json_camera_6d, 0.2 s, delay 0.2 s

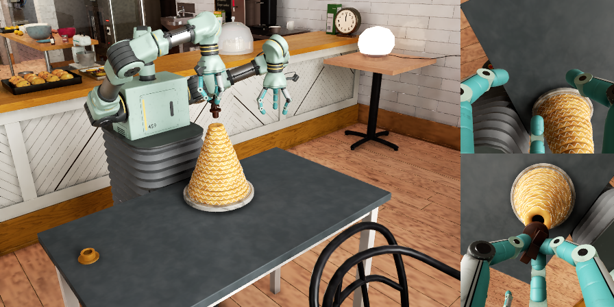R -55 -182 1423, 8 94 33, -59 -22 77, 7, tips 0 -16 146, 6 6 144, -7 6 145. L 172 -172 1641, 3 92 39, 78 23 -59, 76, tips 0 46 146, 40 -23 147, -39 -23 146. Base. Camera 759, -3 -92 -40
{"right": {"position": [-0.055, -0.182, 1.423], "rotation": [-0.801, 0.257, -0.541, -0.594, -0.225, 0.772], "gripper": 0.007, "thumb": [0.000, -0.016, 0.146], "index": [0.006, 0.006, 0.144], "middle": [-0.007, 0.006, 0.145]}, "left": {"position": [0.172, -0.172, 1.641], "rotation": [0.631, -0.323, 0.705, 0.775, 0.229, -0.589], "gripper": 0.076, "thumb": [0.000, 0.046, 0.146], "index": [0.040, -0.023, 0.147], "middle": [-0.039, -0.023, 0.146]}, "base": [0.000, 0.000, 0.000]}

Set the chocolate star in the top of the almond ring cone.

{"right": {"position": [-0.054, -0.155, 1.433], "rotation": [-0.801, 0.258, -0.541, -0.594, -0.225, 0.772], "gripper": 0.000, "thumb": [0.000, -0.005, 0.141], "index": [-0.001, -0.002, 0.139], "middle": [0.000, -0.002, 0.140]}, "left": {"position": [0.172, -0.172, 1.641], "rotation": [0.631, -0.323, 0.705, 0.775, 0.229, -0.589], "gripper": 0.075, "thumb": [0.000, 0.046, 0.146], "index": [0.040, -0.023, 0.147], "middle": [-0.040, -0.023, 0.146]}, "base": [0.000, 0.000, 0.000]}
